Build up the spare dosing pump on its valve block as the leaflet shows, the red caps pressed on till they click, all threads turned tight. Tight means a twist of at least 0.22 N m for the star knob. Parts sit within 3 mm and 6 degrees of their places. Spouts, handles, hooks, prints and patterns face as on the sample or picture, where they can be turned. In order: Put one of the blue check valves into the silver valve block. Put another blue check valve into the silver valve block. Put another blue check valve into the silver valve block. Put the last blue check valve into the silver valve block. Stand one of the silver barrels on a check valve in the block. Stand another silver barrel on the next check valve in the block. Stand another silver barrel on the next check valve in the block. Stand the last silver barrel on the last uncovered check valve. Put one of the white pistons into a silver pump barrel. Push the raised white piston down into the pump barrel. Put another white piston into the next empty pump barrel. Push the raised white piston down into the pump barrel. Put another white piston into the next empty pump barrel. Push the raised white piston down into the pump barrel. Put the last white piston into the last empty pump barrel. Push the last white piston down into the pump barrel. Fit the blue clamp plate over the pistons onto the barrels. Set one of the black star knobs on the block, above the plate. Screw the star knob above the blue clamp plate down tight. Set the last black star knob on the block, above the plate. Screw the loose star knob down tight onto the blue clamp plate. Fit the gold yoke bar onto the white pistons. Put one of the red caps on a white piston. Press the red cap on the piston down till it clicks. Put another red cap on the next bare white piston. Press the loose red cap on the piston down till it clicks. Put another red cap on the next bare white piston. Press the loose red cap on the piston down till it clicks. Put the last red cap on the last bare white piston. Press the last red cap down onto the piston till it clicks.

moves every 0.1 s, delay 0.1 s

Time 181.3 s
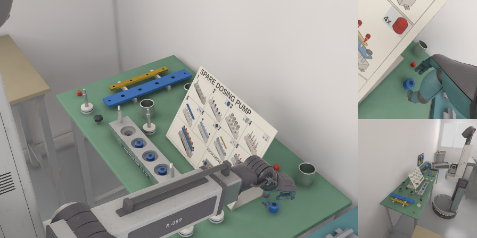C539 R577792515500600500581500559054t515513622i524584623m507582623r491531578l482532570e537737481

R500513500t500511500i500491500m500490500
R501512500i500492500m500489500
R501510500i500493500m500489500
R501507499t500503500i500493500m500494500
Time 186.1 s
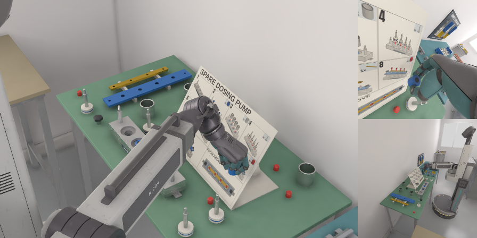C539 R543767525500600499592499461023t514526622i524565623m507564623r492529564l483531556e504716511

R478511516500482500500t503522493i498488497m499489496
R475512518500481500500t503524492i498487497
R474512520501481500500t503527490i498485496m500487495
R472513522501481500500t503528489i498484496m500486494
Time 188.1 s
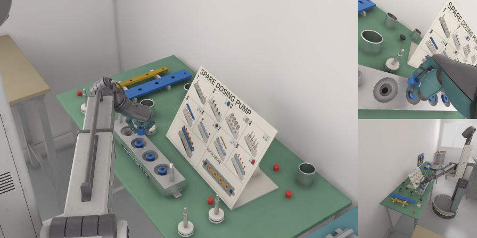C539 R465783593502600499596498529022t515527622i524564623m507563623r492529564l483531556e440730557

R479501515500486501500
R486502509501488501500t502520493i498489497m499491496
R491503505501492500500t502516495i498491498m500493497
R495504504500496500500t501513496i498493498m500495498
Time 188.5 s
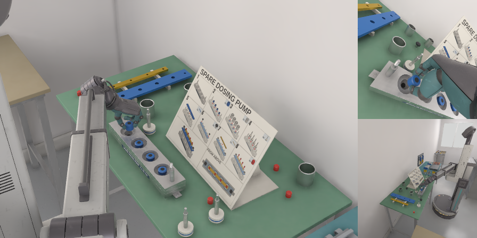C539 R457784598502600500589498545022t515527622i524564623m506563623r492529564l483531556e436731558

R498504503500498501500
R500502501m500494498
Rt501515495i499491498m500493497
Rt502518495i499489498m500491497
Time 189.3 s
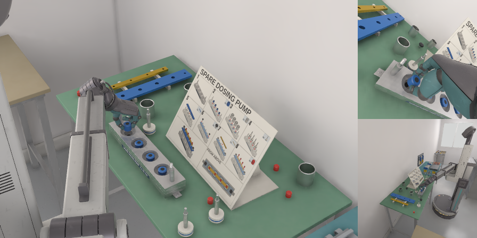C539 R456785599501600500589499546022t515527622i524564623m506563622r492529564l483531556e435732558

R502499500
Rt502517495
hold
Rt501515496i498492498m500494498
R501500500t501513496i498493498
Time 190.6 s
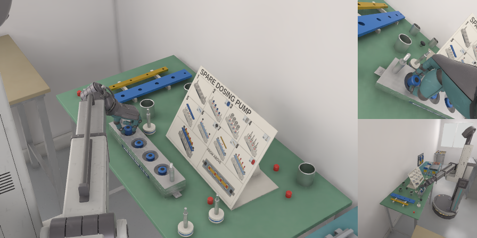C539 R456790599501600501589498546022t515527622i524565623m506563623r492529564l483531556e436736558

R501506500
R501506500t502520493i498489497m500491496
Rt503524492i498487497m499489495
R501504500t503526490i498485496m499488494
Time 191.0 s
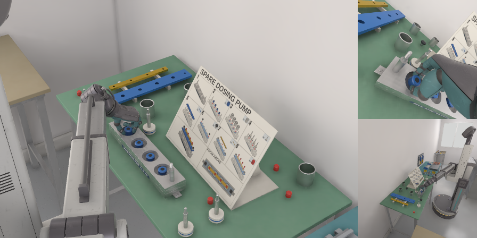C539 R456792599501600501589498546022t514527622i523565623m506563623r492529564l483531556e436738558

Rt503527490m499487494
Rt504526490
Rt503520493i498489497m500490496r500500499
R501501500t501507498i499496499m500497499
R501500500t500499500i500501500m500501500r499500500l500500499
R501499500r499500500l499500500
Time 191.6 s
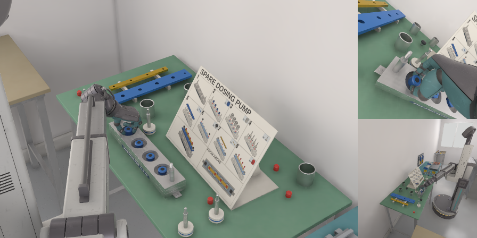C539 R456792599501600501589499546023t514527621i523565623m506564623r492529564l483531556e436738558

R501498500t500499500i500501500m500501500r500500499l500500501
R501494500500500501500t500499500r501500500l501500501
R501489500499500502500t500496500i500503500m500503500l501500500
R502485499498500503500t501495500i500506500m500507500r500500503l500500502
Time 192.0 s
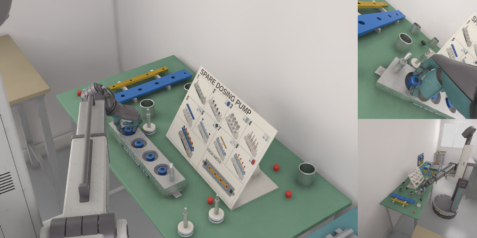C539 R456789599500600500589500546028t514524622i524567623m506567623r492528564l482531556e436735558

R501485499498500503500t501496500m500507499l500500509
R496489497499500503500t501500501i500503500m500504500r499501509l500500506
R490495495499500503500r500501506l500501509
R488499493498500503500r500501504l500501505
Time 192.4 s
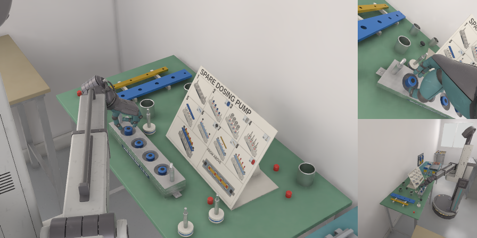C539 R453785598495600498589505546036t515522622i524572623m506573623r492529572l482531564e436730558

R489502494498500503500t500501500r500501503l500502504
R493508496r500501503l501501502
R498513498r499501503l501501502
R501513499r499501503l500501502
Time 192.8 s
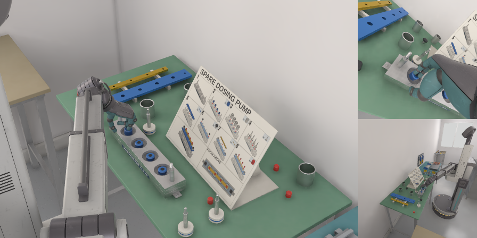C539 R450787596493600497588508546034t515523622i524572623m506571623r492530575l482532567e434731557

R501513500l500501502
R501509500m501501501l500500502
R500509499m501502501
Rm501503502
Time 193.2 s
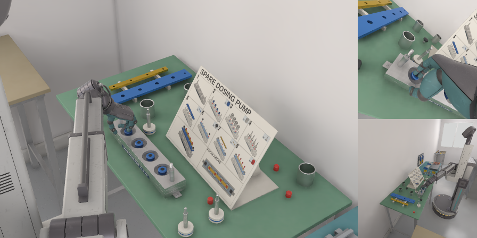C539 R450789597494600498588506546032t515523622i524571623m506570622r491531578l482532570e434734557

Ri500502500
R501508499t500499500i500504500m501505502
R502504496t500495500i500508500m501510502
R505498495t500492500i499513500m501516502
R513490502499496502500t500489500i499517500m500521502
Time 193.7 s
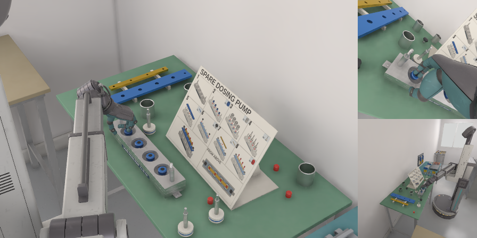C539 R451788596494600497588507546042t515519622i524578623m507575623r491531578l482532570e434733556

R522482512500492501500t500488500i500514500m499523500
R531475519500490500500t500488500m499511499
R536471522500488500500t500489500i500506499m499505499
R540469521500488500500t500491500i500505499m500501500
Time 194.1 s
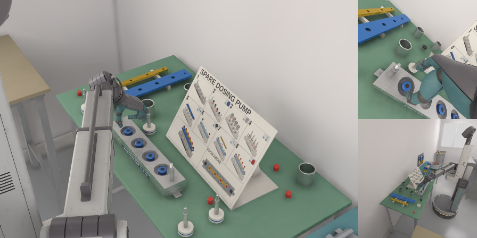C539 R462779603494600495581508559074t515505622i524592622m506595623r491531578l482532570e446724561

R542469517501489500500
R544468511501490500500
R546467505501492500500
R546469497501496500500
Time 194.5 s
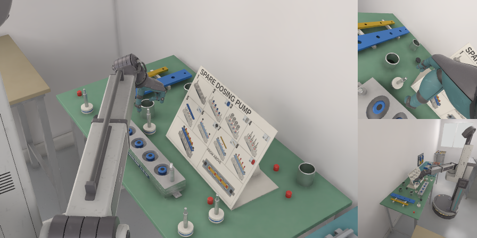C539 R481765608494600495571508570082t515499622i524596622m506596623r491531578l482532570e465713564

R545470490501498499500
R544471482500501499500
R542474476500504499500
R539477470500506500500
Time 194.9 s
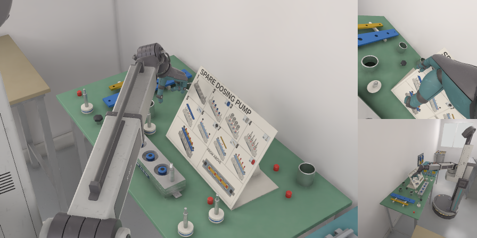C539 R499752601495600495572507570082t515499622i524596622m506596623r491531578l482532570e480702557

R537479465500508500500
R535481461500509499500
R533484458500510499500
R531486456500511500500
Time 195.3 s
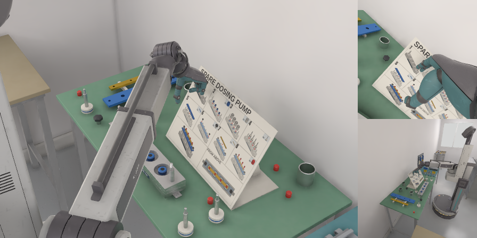C539 R514744585495600497580506560082t515499622i524596622m506596623r491531578l482532570e490696543

R530488455500511500500
R529491454500511499500
R529493453500511499500
R528494452499511500500
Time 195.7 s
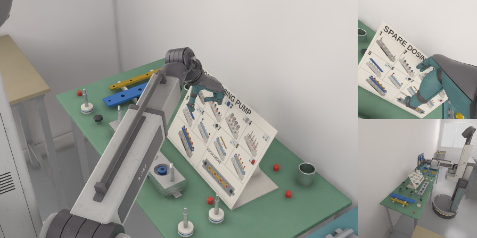C539 R527740565495600499589505546082t515499622i524596622m506596623r491531578l482532570e497693527

R528496451499510500500
R528499452499509499500
R528501452499508499500
R529503453500506499500
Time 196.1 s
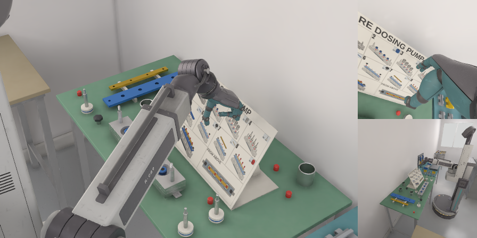C539 R538739544495600499594505534082t515499622i524596622m506596623r491531578l482532570e504692511

R530506454500505499500
R532510455499502499500
R531511460499499499500
R520508475
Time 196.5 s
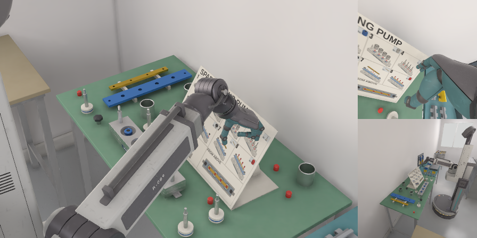C539 R551742525496600499595504531082t515499622i524596622m506596623r491531578l482532570e513696494

R507503491500500500500
hold
hold
hold
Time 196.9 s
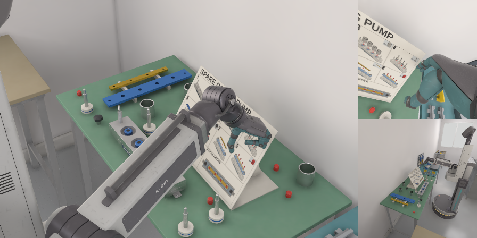C539 R553743523496600499595504531082t515499622i524596622m506596623r491531578l482532570e514697493

hold
R501501500
hold
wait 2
R517511486500494500500
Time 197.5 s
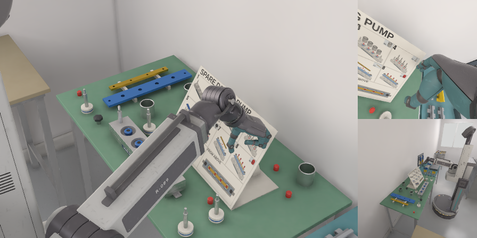C539 R553743523496600499595504531082t515499622i524596622m506596623r491531578l482532570e514697493

R532521475500488500500
R534525476500484500500
R529525486501482499500
R524524495501482499500
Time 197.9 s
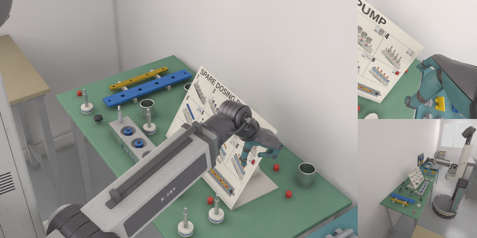C539 R564752515496600498587504548082t515499622i524596622m506596623r491531578l482532570e526705482

R521522501500482499500
R519521505500481499500
R517521508501481499500
R516520510501481500500
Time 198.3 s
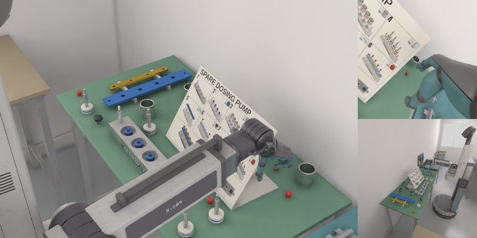C539 R572762516498600498571503571082t515499622i524596622m506596623r491531578l482532570e538713480

R516519512500481500500
R515520514500481499500
R514519516501482499500
R514519517501482500500
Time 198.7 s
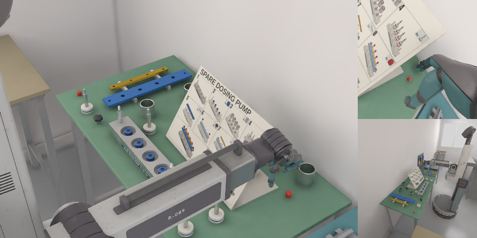C539 R578770522499600498548502588082t515499622i524596622m506596623r491531578l482532570e550720484

R515518518500481500500
R515518520500481500500
R515518523501481500500
R516518526501481500500
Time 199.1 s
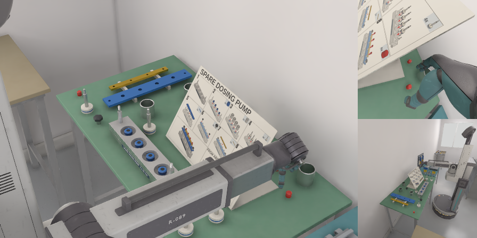C539 R585778531500600498521502598082t515499622i524596622m506596623r491531578l482532570e563726491

R519518528501482500500
R526515532501486500500
R532510533501492500500
R531500523501503500500
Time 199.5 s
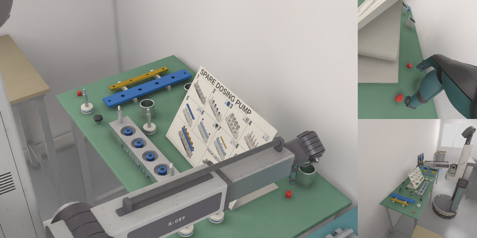C539 R594786544500600499497501600082t515499622i524596622m506596623r491531578l482532570e580732505

R526492510501513500500
R518489499501517500500
R512489495501516500500
R510493496501512499500
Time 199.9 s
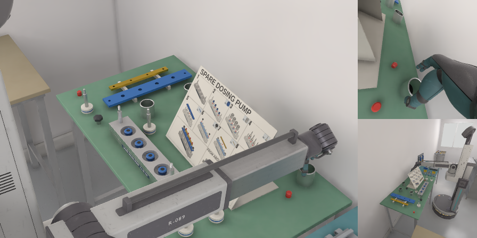C539 R604783548499600500514500599082t515499622i524596622m506596623r491531578l482532570e583730506

R511498498500508499500
R508504500500504500500
R505507501
R502506500
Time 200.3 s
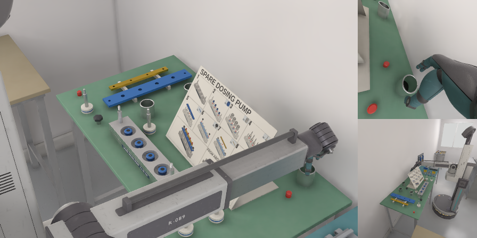C539 R607783548500600500524500597082t515499622i524596622m506596623r491531578l482532570e583730506

hold
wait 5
R500499499
hold
hold
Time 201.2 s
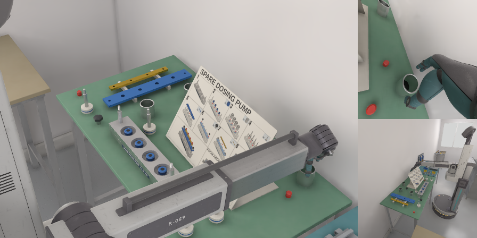C539 R607784548500600500524500597082t515499622i524596622m506596623r491531578l482532570e584731506

hold
R500504499t500503500i500497501m500497500
R500509499t500506500i500493502m500494500
R500513499t500510500i500490502m500491500
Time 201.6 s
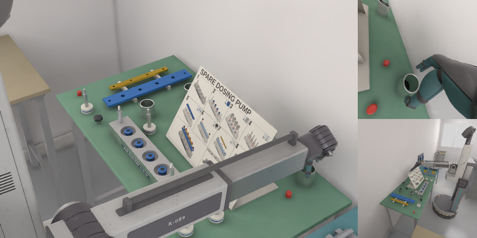C539 R607786547500600500524500597077t515501622i524593622m506594623r491531578l482532570e583732506

R500514499t500511500i500489501m500489500
R501512499t500509500i500490500m500489500
R501510500t500507500i500491500m500489500
R500507500t500505500i500492500m500495500
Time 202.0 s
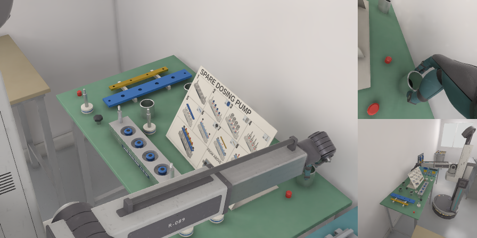C539 R607791547500600500524500597055t515512622i524581623m506582623r491531578l482532570e583736506

R500505500t500494500i500501500m500494500
Rt501510498i499495499m500493498r500500498l501500499
Rt503527494i499487499m500485496r501499496l501499497
Rt504540488i498480497m499480493l502499496
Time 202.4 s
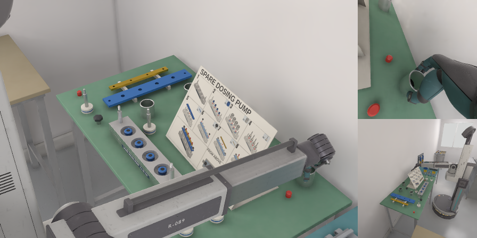C539 R607792547500600500524500597051t515512622i523577623m506577623r491531578l482532569e583738506

Rt503538488m499480493r500499496l502499496
Rt503541485i498475495m499475491r500499496l502500496
Rr500499496l501499496
R501499499r500499496l501499496
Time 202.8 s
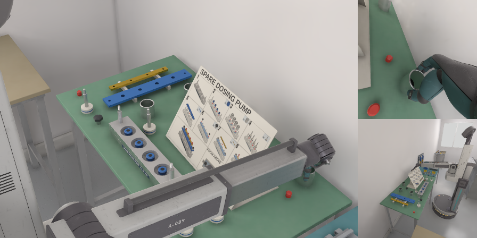C539 R607792547500600500524500597047t515515622i524577623m506576623r492530573l484531563e583738506

R500493499t503538487i498477495m500476492r500499496l501499496
R500486499t502532490i498481497m500480494r500499496
R499475498t501526493i498485498m500484496r500499496l500500498
R497466497t501520495i499489498m499488497r500499496
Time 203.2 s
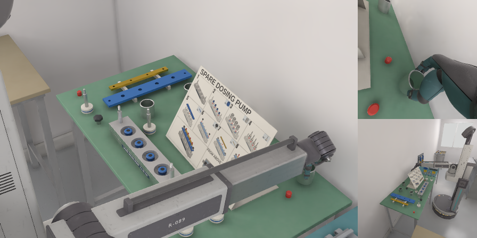C539 R607787547500600500524500597047t515514623i524576623m507576623r492528568l484530559e583733506

R496455496t500514497i499491499m499490498r500500496l500501499
R495449496t500510498i499493499m499492498l500501499
R494446495t500512498i499492500m500490498
R494445495t501520496i499488499m500486497r500501498
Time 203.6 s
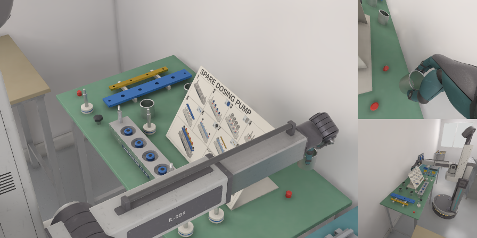C539 R605769546500600500524500597049t515513623i524577623m506576623r492528566l483531557e581721505

R494445495t502532491i498482497m500481494l500500502
R494446495t503537488i498480496m499479493r500501498l501500501
R494446495t503535490i498483497m499481494
R494446496t502533490i498484497m499483494
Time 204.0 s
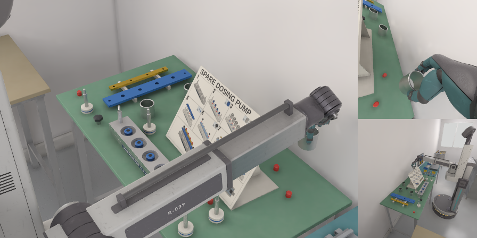C539 R602746544500600500524500597047t515513623i524575623m506575623r492529565l483531557e578700503

R495450496t502531491i498485497r499500498
R496456496t502527493i499486498m500485496
R497464496t501524494i499487498m500487496
R497471497t501522495i499488499
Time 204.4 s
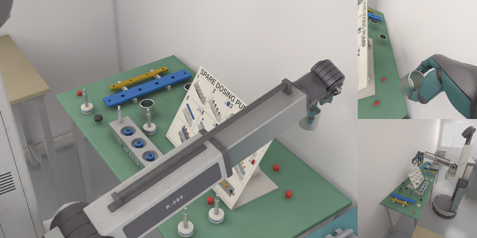C539 R600723542500600500524500597047t515513623i524576623m506575623r492529565l483531557e576679501

R498480498t500521495r500500498
R499486498t500520496i499489499m500488497
Rt500519496
hold
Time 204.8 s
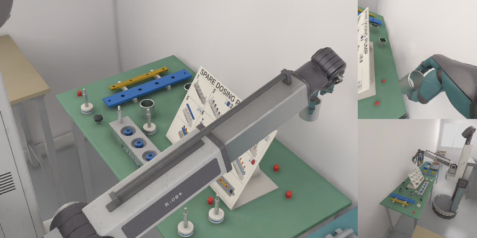C539 R599717542500600500524500597048t515513623i524576623m506575623r492529565l483531557e575674501

Rt501521495
Rt501522495i499488498m500487496
hold
Rt501524494i499487498m500485496 B500503500
Rt502529493i498484498m500483495 B499507500
